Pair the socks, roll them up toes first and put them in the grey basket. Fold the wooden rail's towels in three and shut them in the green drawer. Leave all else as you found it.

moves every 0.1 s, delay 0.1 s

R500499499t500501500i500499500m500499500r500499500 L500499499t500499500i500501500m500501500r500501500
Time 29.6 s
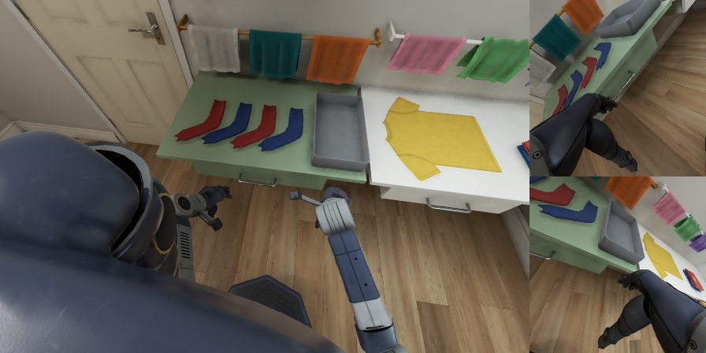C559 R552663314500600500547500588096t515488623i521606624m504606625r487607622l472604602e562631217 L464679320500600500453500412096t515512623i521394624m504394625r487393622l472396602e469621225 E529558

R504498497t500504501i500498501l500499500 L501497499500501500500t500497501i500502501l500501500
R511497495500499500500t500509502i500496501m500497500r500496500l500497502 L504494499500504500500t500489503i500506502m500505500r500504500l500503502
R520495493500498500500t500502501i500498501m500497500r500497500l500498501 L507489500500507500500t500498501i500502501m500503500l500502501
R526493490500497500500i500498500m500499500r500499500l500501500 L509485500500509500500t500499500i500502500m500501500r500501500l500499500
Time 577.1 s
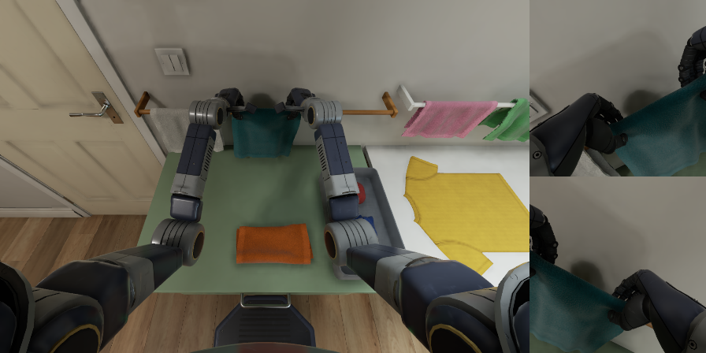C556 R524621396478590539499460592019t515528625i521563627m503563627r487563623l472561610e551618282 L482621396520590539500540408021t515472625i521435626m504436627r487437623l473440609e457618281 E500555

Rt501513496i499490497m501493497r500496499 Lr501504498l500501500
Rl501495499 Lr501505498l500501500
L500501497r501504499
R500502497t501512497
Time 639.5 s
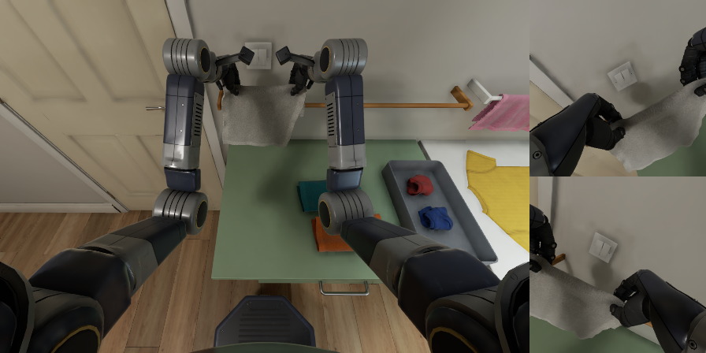C556 R524593383479596521498478598002t516540623i521557625m505557625r488555621l473556609e546606294 L482593383521595522501522402002t515460623i521442625m504443625r487446620l473446609e460607293 E500555

R500500480496500500500l500499500 L500500480495500500500
R500502482496500500500t502520491r500499500 L500501482496500500500
R500505483496500500500 L500504483497501500500
R500508485l500499500 L500508484497501500500
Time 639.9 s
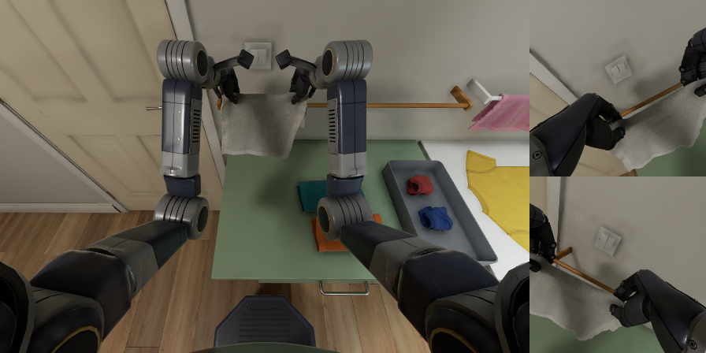C556 R524594375479597515499485599002t516539623i521557625m504557625r488554621l473555609e546608292 L482594374521597516501516401002t515460623i521442625m504443625r487446620l473446609e460609291 E500555

R500511486498500500500r500499500 L500512486
R500515486498500500500 L500515487498500500500
R500517488498500500500l500499500 L500517488498500501500
R500517490498500500500r500499500 L500517490498500501500
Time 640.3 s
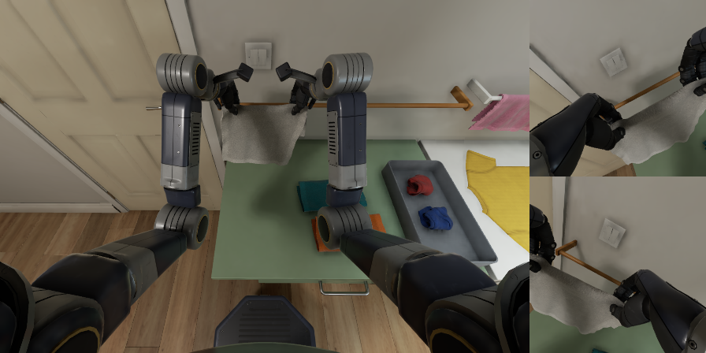C556 R524600369479597512499487599002t516539623i521557625m504557625r488553621l473554609e547613287 L482600369521597512501512401002t515460623i521442625m504443625r487447620l473446609e460613286 E500555

R500514492 L500514492
R500510494499500500500l500499500 L500510494499500500500
R500505497r500499499 L500505496
hold
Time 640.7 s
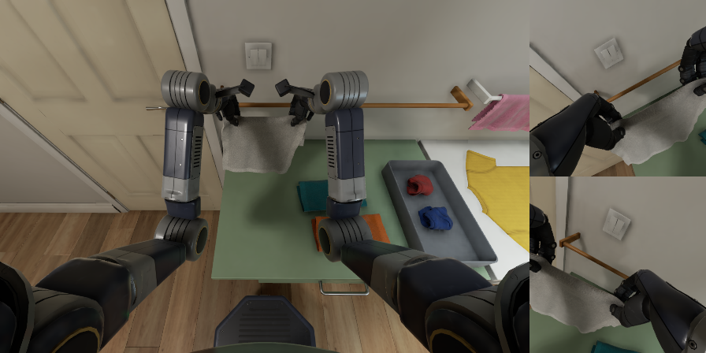C556 R524606366479597510499489599002t516539623i521557625m504557625r488553621l473553609e547616284 L482606366520597510501511401002t515460623i521442625m504443625r487447620l473446609e459616283 E500555

Rr500499500
hold
R500499498
B497500500
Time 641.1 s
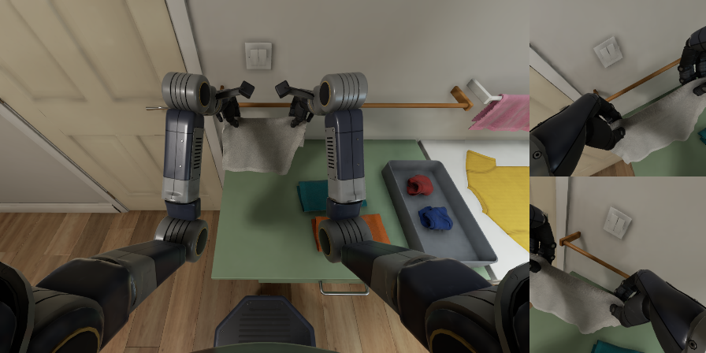C556 R524606366479597510499490599002t516539623i521557625m504557625r488552621l473553609e547616284 L482606366520597510500510401002t515460623i521442625m504443625r487447620l473446609e459616283 E500555

Rr500499500 B486501500
B471502500
B460502500
B457502500
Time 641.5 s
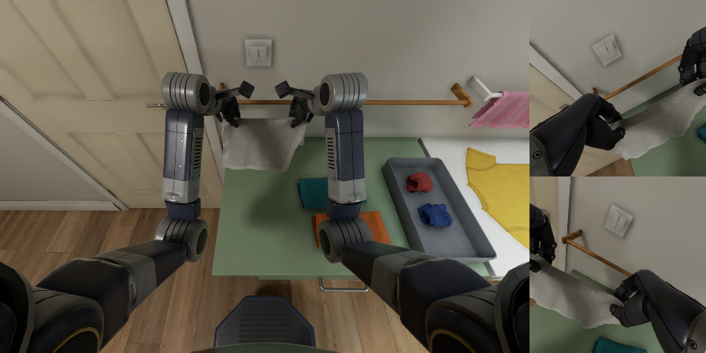C557 R524607365479597509499490600002t516539623i521557625m504557625r488551621l473553609e547616280 L482607364520598509500509400002t515460623i521442625m504443625r487446620l473446609e459616280 E500555

R500497495r500499500 B464502500
B479501500
hold
Rr500499499
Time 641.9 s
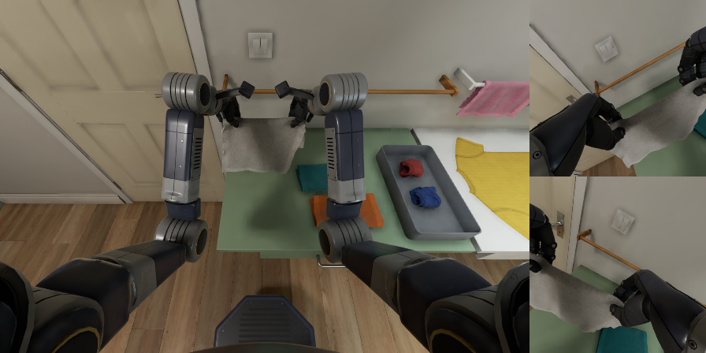C555 R524605368479597511499488599002t516539623i521557625m504557625r488550621l473553609e547616288 L482605367520597511500512401002t515460623i521442625m504443625r487447620l473446609e459616288 E500555

hold
L500499499
hold
hold
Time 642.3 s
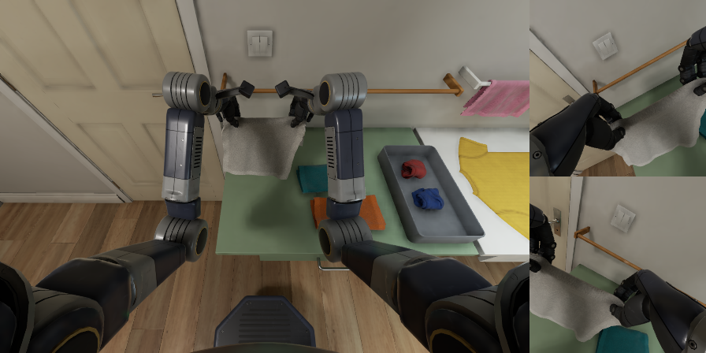C556 R524607366479597510499490599002t516539623i521557625m504557625r488550620l473553609e547616282 L482607365520597510501510400002t515460623i521442625m504443625r487447620l473446609e459616281 E500555

hold
hold
hold
hold
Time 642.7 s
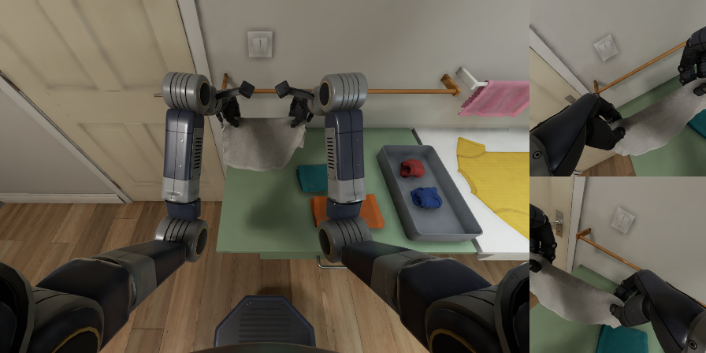C556 R524606367479597510499490599002t516539623i521557625m504557625r488550620l473553609e547616284 L482606366520597510500510401002t515460623i521442625m504443625r487447620l473446609e459616284 E500555

hold
hold
hold
hold
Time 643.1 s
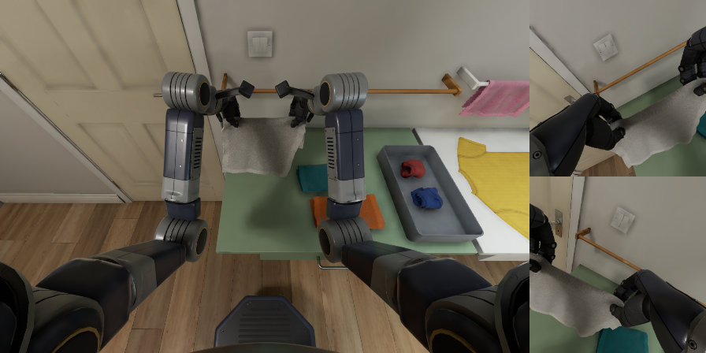C556 R524606366479597510499490599002t516539623i521557625m504557625r488550620l473553609e547616284 L482606366520597510500510401002t515460623i521442625m504443625r487447620l473446609e459616283 E500555

hold
hold
hold
hold
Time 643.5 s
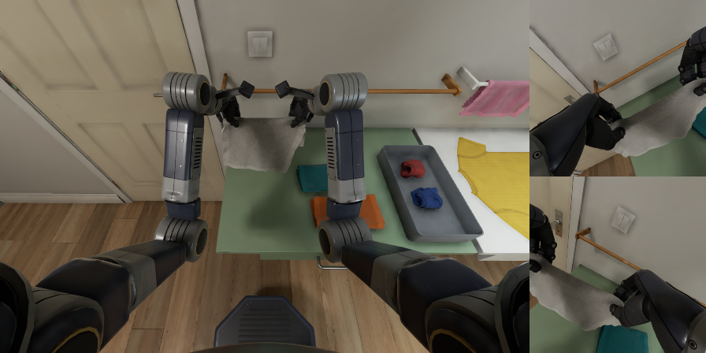C556 R524606366479597510499490599002t516539623i521557625m504557625r488550620l473553609e547616284 L482606366520597510500510401002t515460623i521442625m504443625r487447620l473446609e459616283 E500555

hold
hold
hold
hold
